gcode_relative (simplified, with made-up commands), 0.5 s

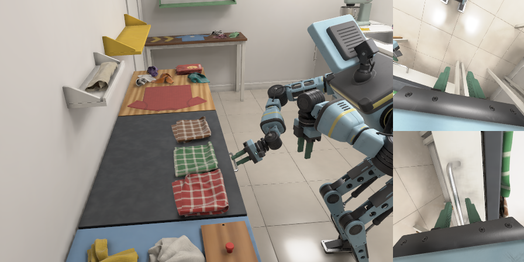R 664 -77 724, 87 -2 -49, 49 2 87, 32. L 468 249 955, 0 0 -100, -18 98 0, 40. Base. Camera 920 1246 1600, -4 -88 -46, -100 7 -4

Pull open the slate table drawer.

T1 G91 G1 X13.6 Y-0.6 Z-7.4
